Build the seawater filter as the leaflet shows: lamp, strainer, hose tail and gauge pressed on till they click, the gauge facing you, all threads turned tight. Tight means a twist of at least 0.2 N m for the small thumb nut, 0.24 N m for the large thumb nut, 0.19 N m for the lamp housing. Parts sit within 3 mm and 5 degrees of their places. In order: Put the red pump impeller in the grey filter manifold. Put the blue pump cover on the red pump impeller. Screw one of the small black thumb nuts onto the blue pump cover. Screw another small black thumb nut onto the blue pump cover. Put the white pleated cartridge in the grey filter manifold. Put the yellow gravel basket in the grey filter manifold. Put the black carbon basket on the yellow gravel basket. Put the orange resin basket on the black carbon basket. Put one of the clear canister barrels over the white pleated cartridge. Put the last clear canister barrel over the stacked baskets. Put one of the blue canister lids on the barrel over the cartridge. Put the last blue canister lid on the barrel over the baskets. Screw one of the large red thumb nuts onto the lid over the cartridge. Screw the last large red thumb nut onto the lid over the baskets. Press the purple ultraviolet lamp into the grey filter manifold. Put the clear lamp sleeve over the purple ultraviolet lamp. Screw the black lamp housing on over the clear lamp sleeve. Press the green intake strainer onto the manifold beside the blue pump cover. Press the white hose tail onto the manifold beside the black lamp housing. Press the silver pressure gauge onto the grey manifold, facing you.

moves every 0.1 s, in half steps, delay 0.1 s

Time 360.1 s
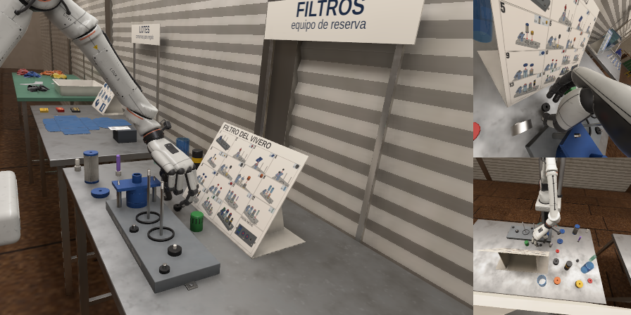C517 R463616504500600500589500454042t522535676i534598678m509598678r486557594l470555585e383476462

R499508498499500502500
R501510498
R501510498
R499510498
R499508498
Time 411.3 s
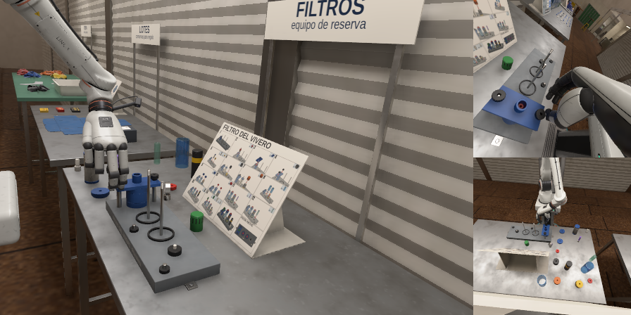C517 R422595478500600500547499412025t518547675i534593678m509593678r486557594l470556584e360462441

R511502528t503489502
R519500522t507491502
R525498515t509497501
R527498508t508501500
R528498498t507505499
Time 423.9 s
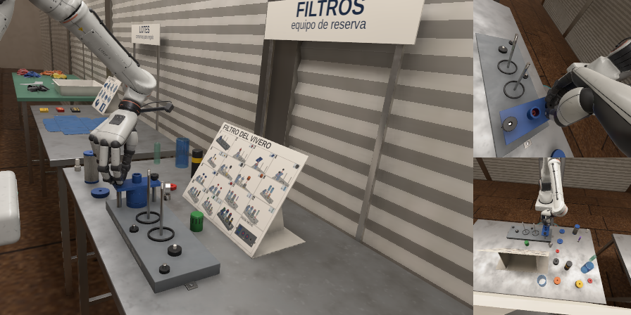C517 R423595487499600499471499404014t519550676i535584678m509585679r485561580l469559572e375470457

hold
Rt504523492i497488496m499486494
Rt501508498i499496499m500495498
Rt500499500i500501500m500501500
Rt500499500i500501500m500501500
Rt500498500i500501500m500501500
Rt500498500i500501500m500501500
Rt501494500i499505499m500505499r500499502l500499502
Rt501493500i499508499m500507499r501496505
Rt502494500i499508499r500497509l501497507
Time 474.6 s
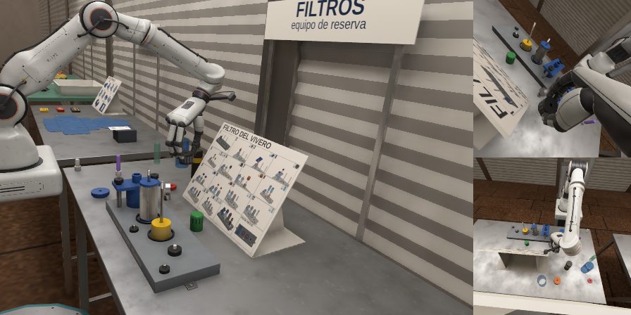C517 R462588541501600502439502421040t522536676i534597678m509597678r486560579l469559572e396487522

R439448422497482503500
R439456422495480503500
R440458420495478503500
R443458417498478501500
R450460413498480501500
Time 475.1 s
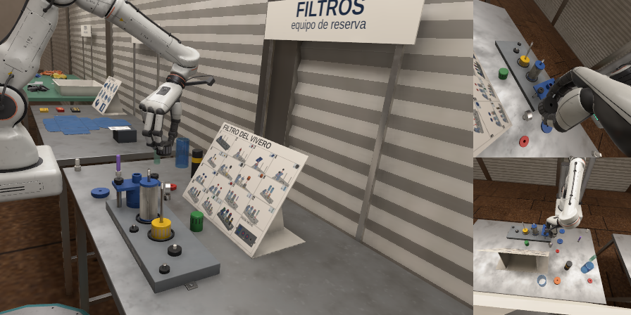C517 R446575520501600502456502410040t522536676i534597678m508597678r486561579l469559572e375469509

R456462406495480503500
R465466405495478503500
R475470399498478501500
R487474399498480501500
R501478396496480501500
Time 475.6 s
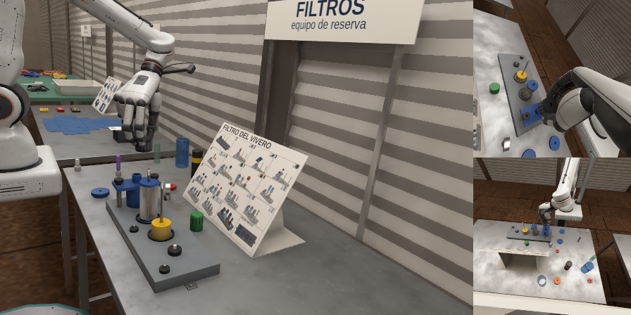C517 R437566495501600502475502403040t522536676i534597678m508597678r486561579l469559572e353461495

R516484399496480501500
R531490399496482501500
R541494399496482501500t500517496i499491498m500491497
R546500405496484499500
R547504409497486497500
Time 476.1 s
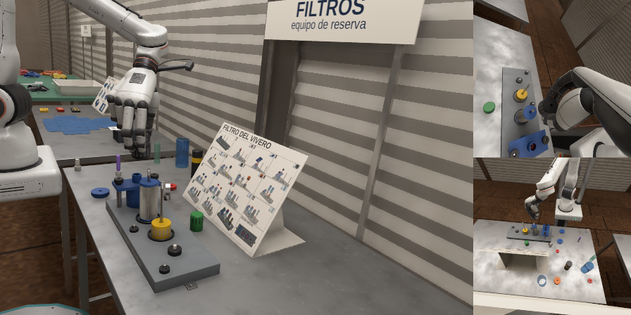C517 R444563468499600502493502400040t521536676i534597678m509597678r486561579l469559572e346460491

R545508415497486497500
R540510426496488499500
R532516440497492497500
R523520457497496497500
R513520475497496497500
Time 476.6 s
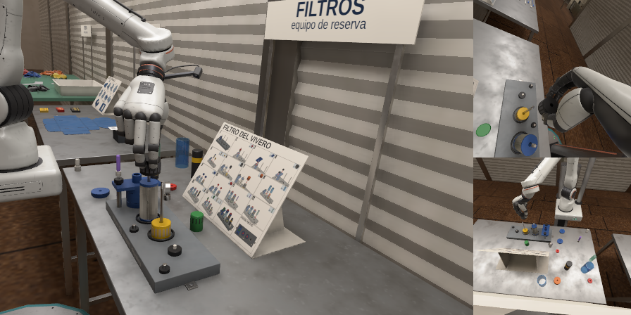C517 R454567448499600502503502400040t521536676i534597678m509597678r486561579l469559572e354461489

R505516489
R501508496
hold
hold
hold
hold
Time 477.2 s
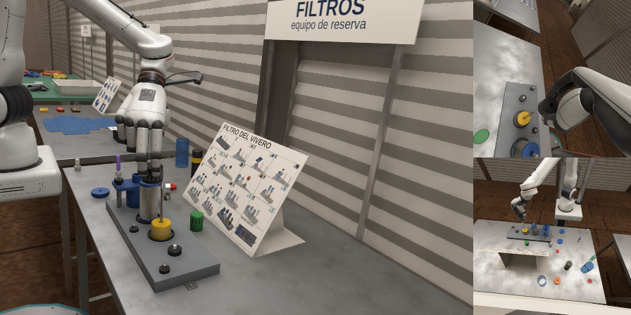C517 R456570446500600501505501400040t521536676i534597678m509597678r486561579l469559572e356461488

R499498502
R503498505
R506500508
R506500508498500499500
R506500508
R506500508
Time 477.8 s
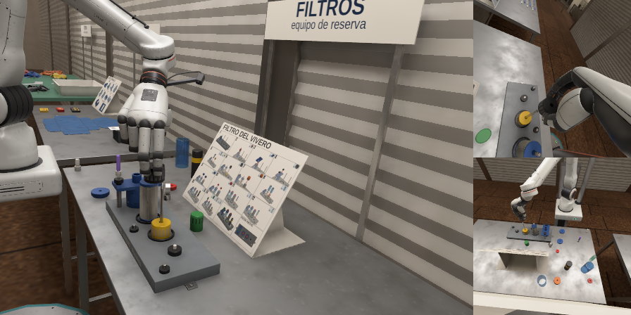C517 R457570447500600500505500400040t521536676i534597678m509597678r486561579l469559572e357462488

R506500508
R506500508
R506500508498500499500
R506500508
R506500508
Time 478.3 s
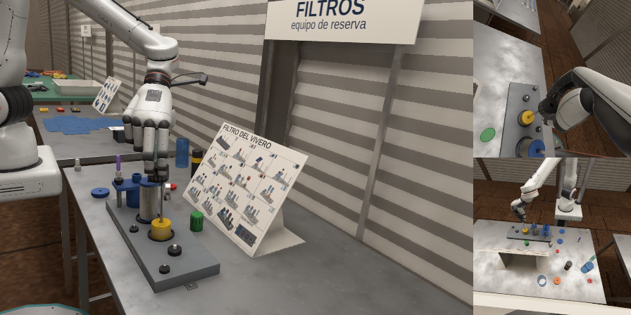C517 R459570449500600499504499400040t521536676i534597678m509597678r486561579l469559572e359462489

R506500508
R506500508
R506500508
R505502505
R500504500
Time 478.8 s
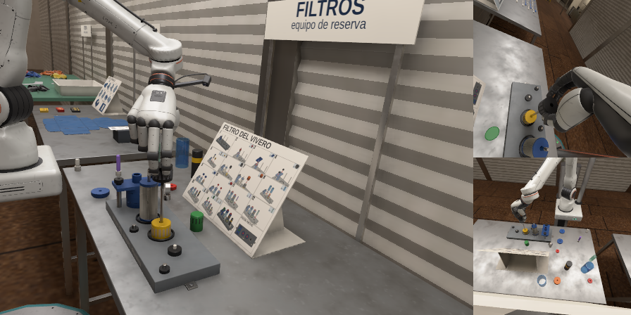C517 R461571451500600499504499400040t521536676i534597678m509597678r486561579l469559572e361463489

R497504497
R497506497
R496504499498500499500
hold
R498502501
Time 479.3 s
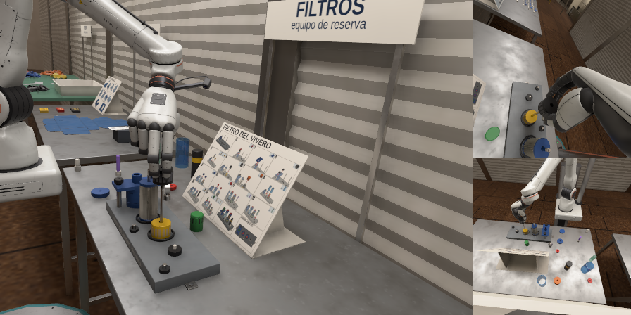C517 R461572451500600498504498400040t521536676i534597678m509597678r486561579l469559572e362463489

R499506502
R500508500
R500506500
hold
hold
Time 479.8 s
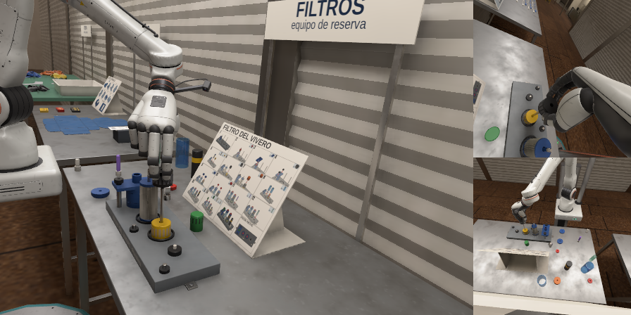C517 R461574451500600498504498400040t521536676i534597678m509597678r486561579l469559572e363463489

R498500499
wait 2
R498518501
R498538501
R498554499
R500558500500500500500
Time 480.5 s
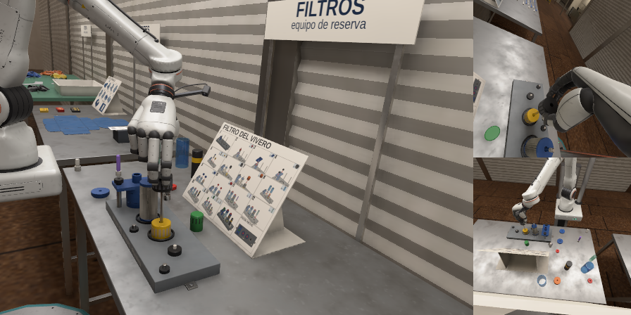C517 R461579451500600498504498400040t521536676i534597678m509597678r486561579l469559572e365463489

R498564499
R498562501
R498554501
R498542499
R498532499
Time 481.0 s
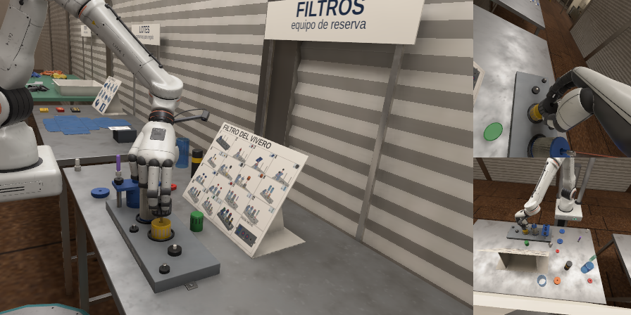C517 R461595451500600498504498400040t521536676i534597678m509597678r486561579l469559572e374467489

R498522499
R498512501
hold
R498500501502500501500
R498500499
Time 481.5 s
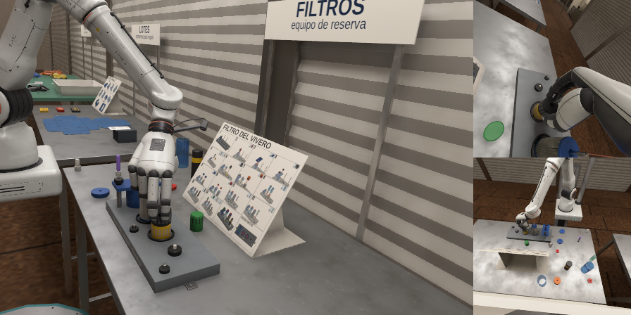C517 R461600451500600498504498400040t521536676i534597678m509597678r486561579l469559572e378468489

hold
Rt500512498i499493499m500493498
Rt500504499i500498499m500498499
Rt500499500i500501500m500501500
Rt500499500i500502500
Rt500499500i500502500m500502500
Rt500498500i500503500m500503500
Rt500495500i500506500m500507500r500499502l500499502
Rt500492500i500507500m500508500
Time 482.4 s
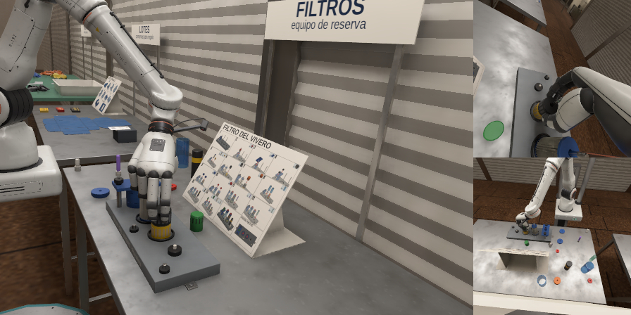C517 R461601451500600499504499400045t521533676i534600678m509600678r486561579l469559572e378468488

Rt500494500r500497508l500499506
Rr500498506l502496506
Rr500496506l501498508
Rr500498505
Rl500501504
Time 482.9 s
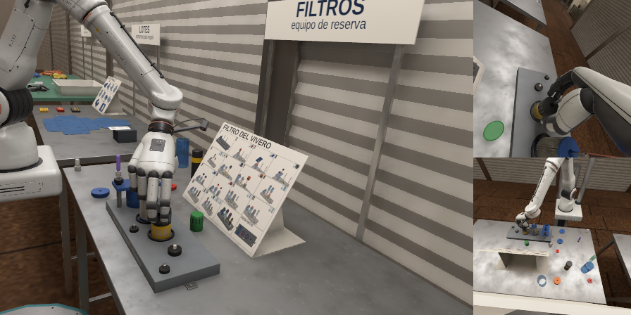C517 R461601451500600499504499400060t521526676i534607678m509607678r486557587l470555580e378468488

Rr500500503l501500503
Rr500501502
R498494499r500501502
R498472499r500501502
R499446502
